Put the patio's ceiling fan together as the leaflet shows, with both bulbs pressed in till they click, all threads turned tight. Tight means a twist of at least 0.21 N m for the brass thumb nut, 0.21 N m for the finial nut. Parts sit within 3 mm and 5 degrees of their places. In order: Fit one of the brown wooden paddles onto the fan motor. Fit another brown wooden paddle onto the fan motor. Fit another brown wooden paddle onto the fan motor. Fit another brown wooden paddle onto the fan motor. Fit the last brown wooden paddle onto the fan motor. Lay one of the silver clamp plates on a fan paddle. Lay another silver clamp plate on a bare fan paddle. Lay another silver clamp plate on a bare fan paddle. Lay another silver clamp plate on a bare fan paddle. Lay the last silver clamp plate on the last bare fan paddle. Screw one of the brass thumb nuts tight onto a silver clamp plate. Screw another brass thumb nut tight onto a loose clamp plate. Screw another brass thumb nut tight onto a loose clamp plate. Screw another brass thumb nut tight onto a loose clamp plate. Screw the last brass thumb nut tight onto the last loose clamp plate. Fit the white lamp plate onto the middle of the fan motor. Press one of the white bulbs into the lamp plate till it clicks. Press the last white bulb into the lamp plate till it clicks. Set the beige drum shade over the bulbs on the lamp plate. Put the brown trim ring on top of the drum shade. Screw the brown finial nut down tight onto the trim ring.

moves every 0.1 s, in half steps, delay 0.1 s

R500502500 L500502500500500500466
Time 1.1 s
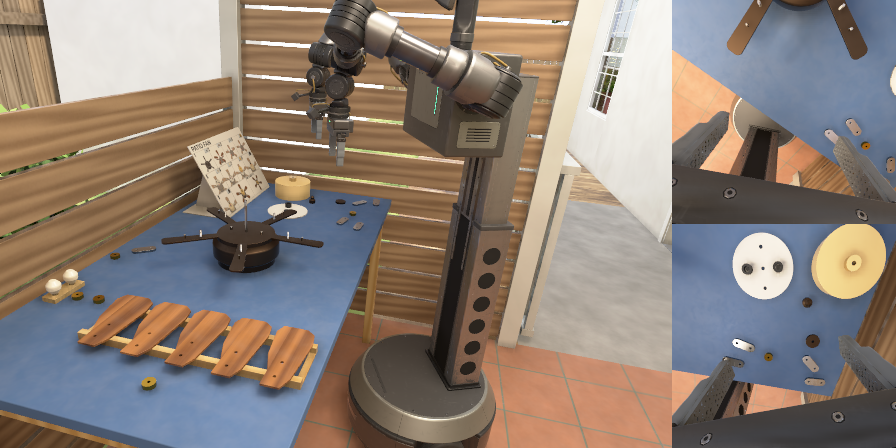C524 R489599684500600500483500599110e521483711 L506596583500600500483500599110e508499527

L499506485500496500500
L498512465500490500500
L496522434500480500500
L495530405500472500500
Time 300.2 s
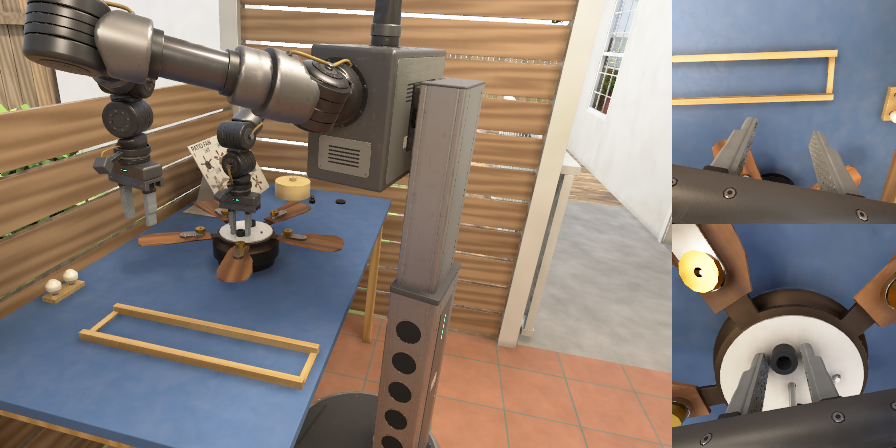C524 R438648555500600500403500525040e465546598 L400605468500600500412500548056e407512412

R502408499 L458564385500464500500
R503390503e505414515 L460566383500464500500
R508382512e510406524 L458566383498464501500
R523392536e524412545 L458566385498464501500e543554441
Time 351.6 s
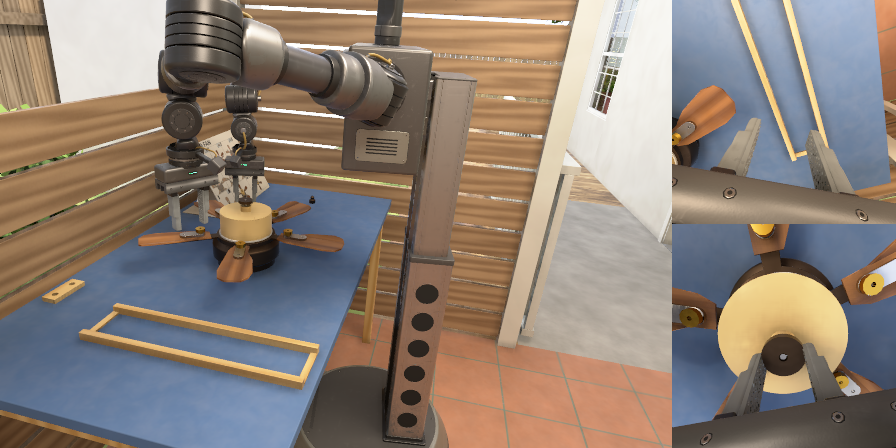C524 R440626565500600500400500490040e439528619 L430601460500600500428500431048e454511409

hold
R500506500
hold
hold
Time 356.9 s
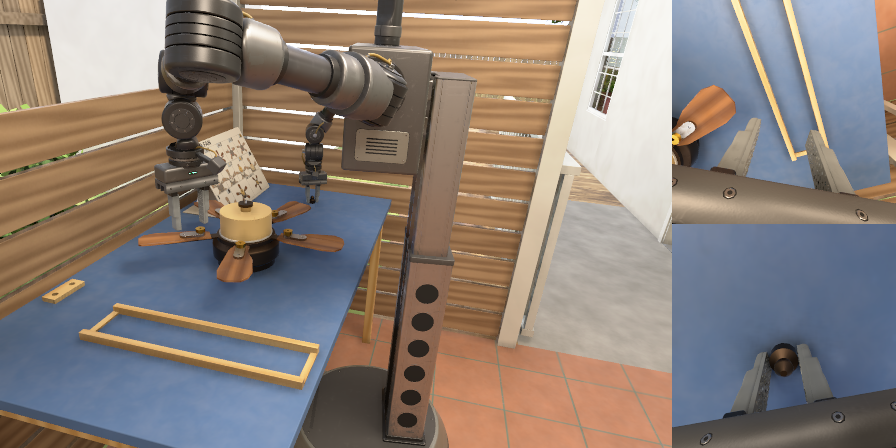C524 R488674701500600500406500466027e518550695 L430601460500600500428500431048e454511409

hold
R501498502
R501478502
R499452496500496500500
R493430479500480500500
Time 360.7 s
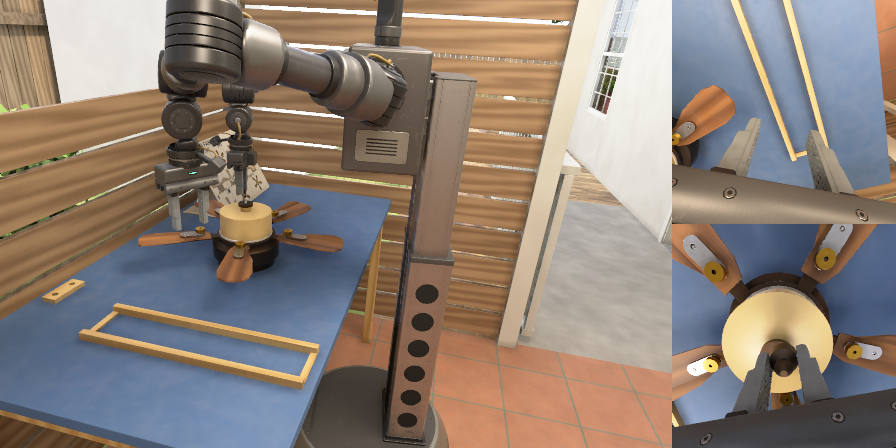C524 R437619568500600500514500599027e440525623 L430601460500600500428500431048e454511409

R522514478
R516518484
R508518491
R503518497
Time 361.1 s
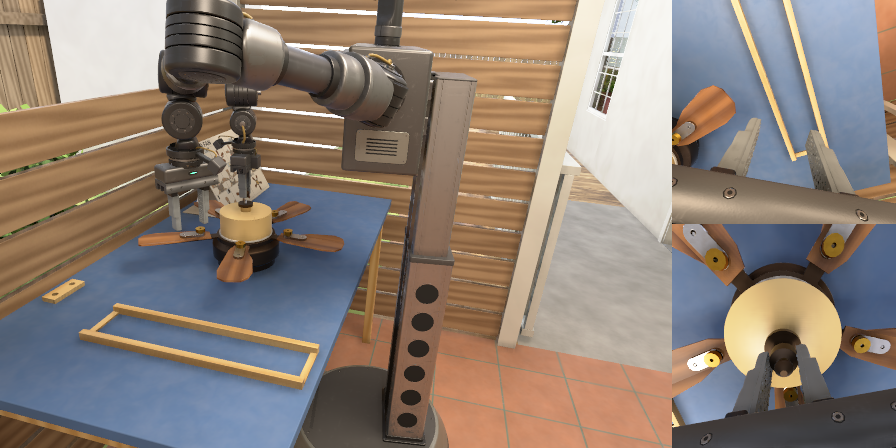C524 R440621564500600500514500599027e440527619 L430601460500600500428500431048e454511409

R501516502
R501516502500508500500
R498510501500548500500
R497506499500596500500
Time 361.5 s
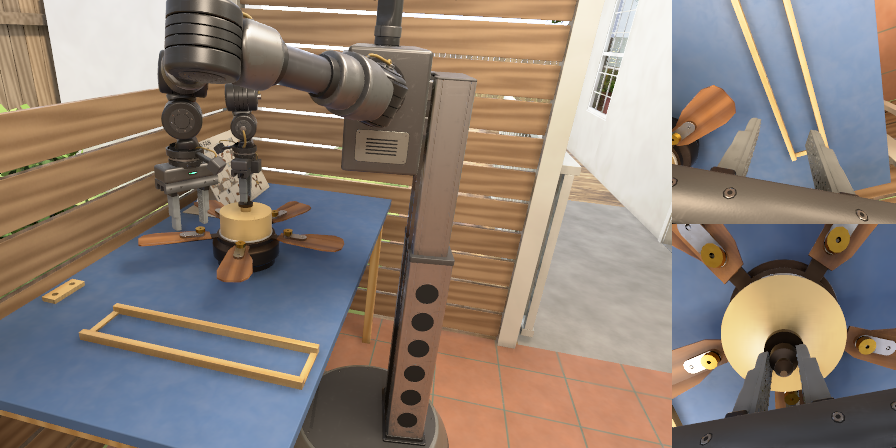C524 R440624564500600500516500599027e439529619 L430601460500600500428500431048e454511409

R499502498501626502500e499490496
R501502497501634502500
R502502499500634500500
R504502499500636500500e499506504
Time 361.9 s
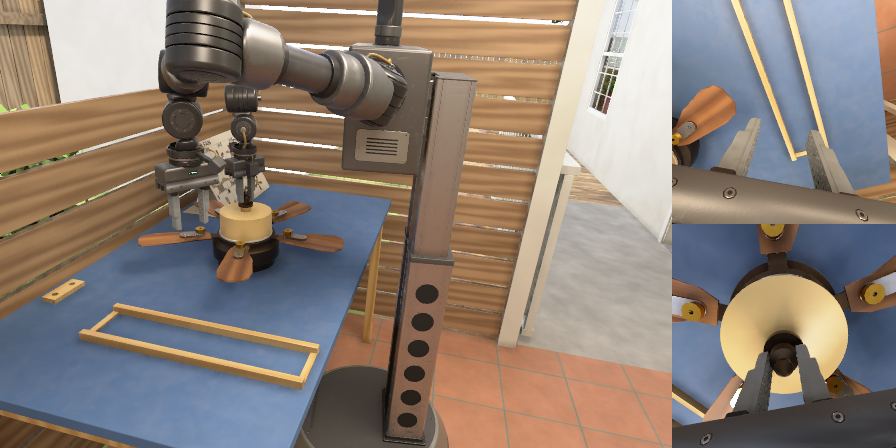C524 R440625564500600500576500564026e439529618 L430601460500600500428500431048e454511409

R503502501498636501500e501488502
R503502501500634500500
R501502502500634500500
R501502502500636500500e501500502
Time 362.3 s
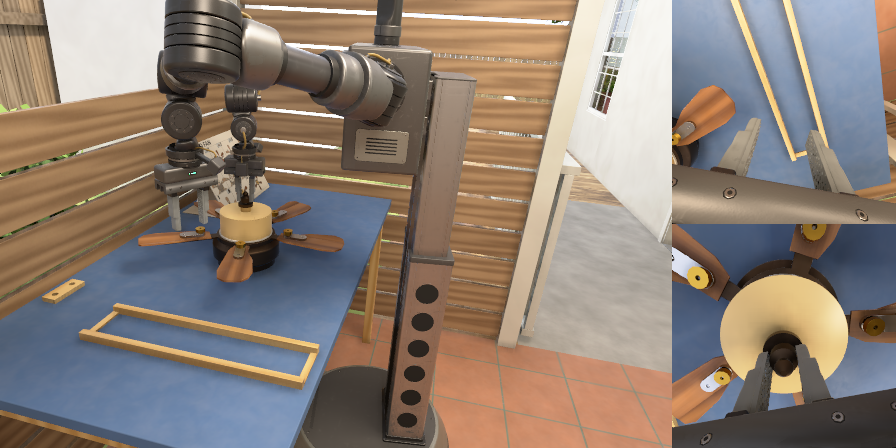C524 R440625564500600500598500481026e439529618 L429601460500600500428500431048e454511409

R500502500500636500500e499492498
R500502500500634500500
R501502497500634500500e501508502 Le500496500
R503502497500638500500e500494494
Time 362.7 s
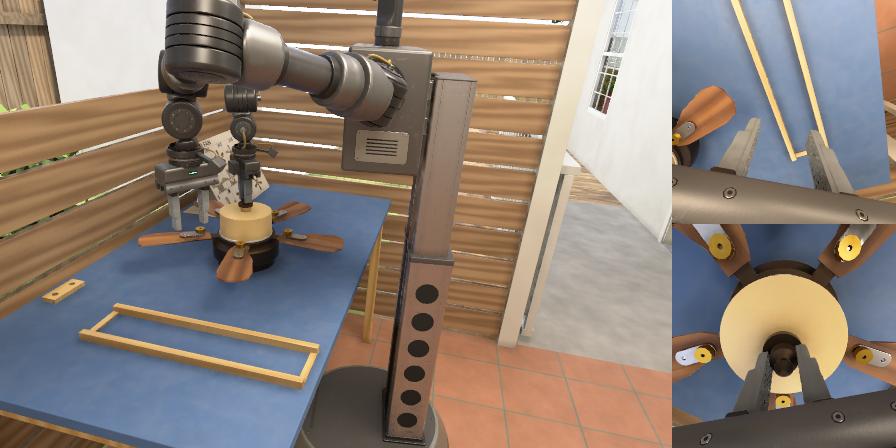C524 R440625564500600500547500412026e439530619 L430601460500600500428500431048e454511409

R504500499500636500500
R502500499500634500500e499500504
R502500499500636500500e499500504
R502500499500634500500e499488498
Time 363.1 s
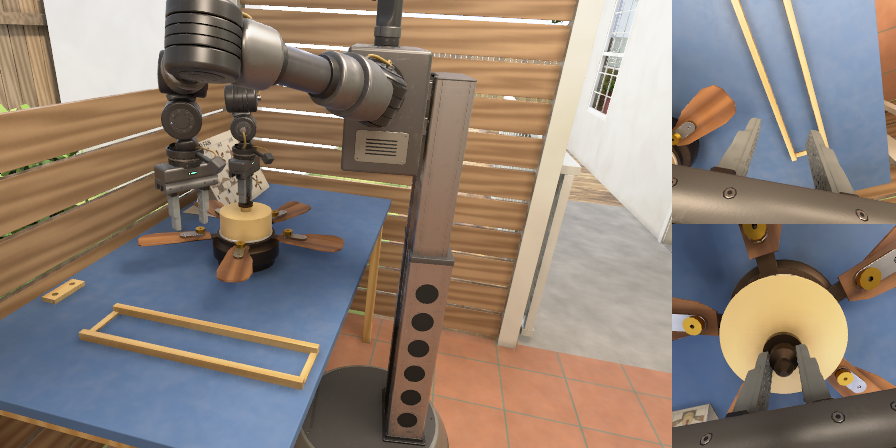C524 R440625564500600500461500408026e439531619 L429601460500600500428500431048e454511409

R502500499500634500500
R502500499500634500500e499504504
R502500499500636500500e500494500
R502500499500636500500e499486498
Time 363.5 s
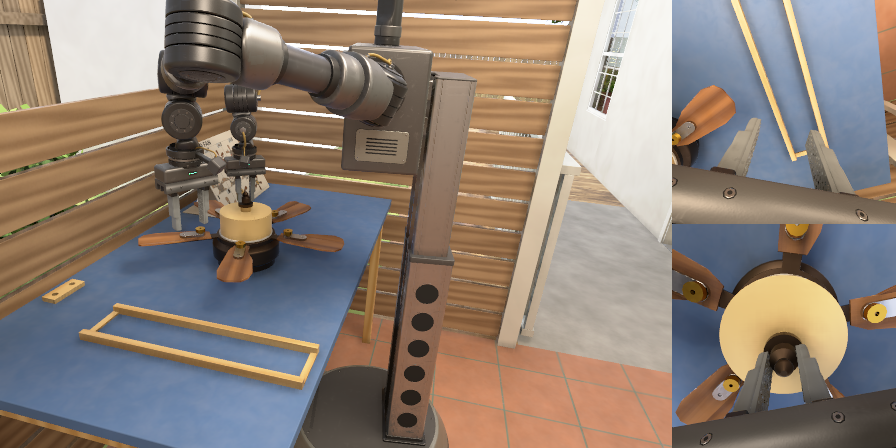C524 R440625564500600500404500472026e439531619 L429601460500600500428500431048e454511409

R502500499500636500500
R502500499500634500500
R502500499500636500500e501518508
R502500499500628500500e501492497
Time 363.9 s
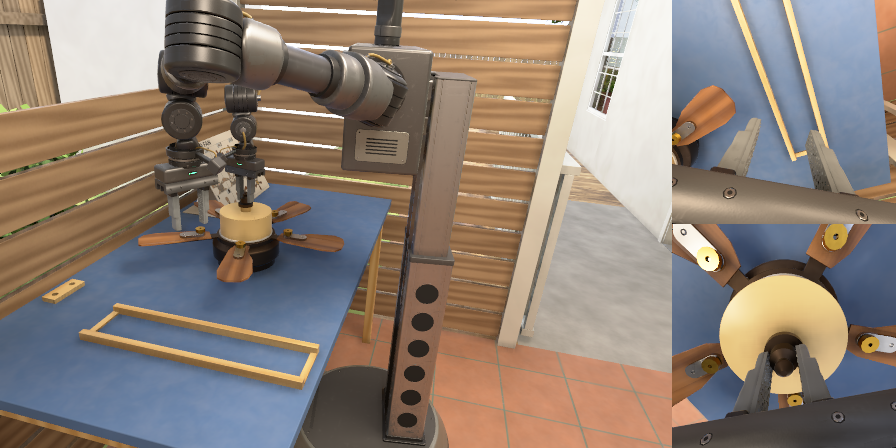C524 R440625564500600500418500558026e439531619 L429601460500600500428500431048e454511409

R502500499500586500500
R502500499500540500500e500482494
hold
hold
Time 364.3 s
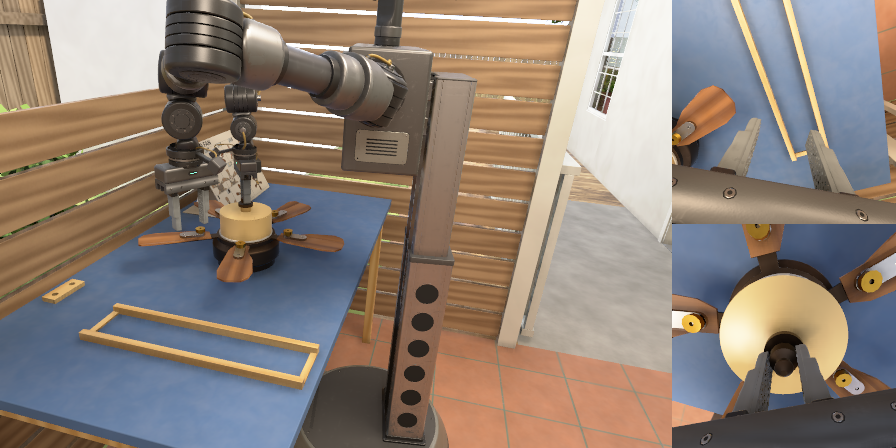C524 R440625564500600500466500594026e439530619 L430601460500600500428500431048e454511409

hold
R502500499500450500511
R502500499500400500500
R502500499500368500500e499474492
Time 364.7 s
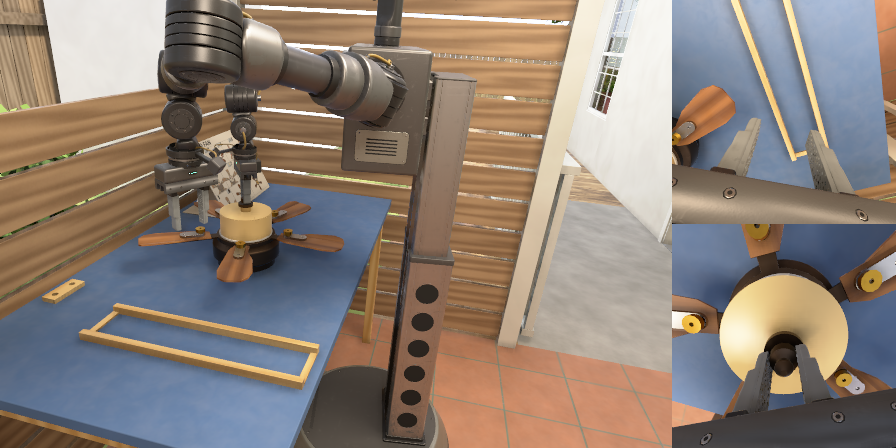C524 R440625564500600500459500591029e439529618 L429601460500600500428500431048e454511409

R500502500500366500500
R498502501500364500500
R500502500500364500500
R500502500500364500500e501478489
